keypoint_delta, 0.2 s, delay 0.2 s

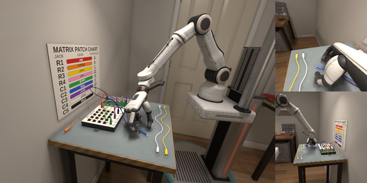R 65 388 521, 33 89 -32, -71 1 -70, 34, tips 22 27 169, 23 103 162, 9 62 106, -14 57 94, -30 55 85. Base. Camera 413, 3 34 94, 100 -9 0

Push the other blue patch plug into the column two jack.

R509512493470511504494511529t501512486i502487494m500500500r500500500l500500500
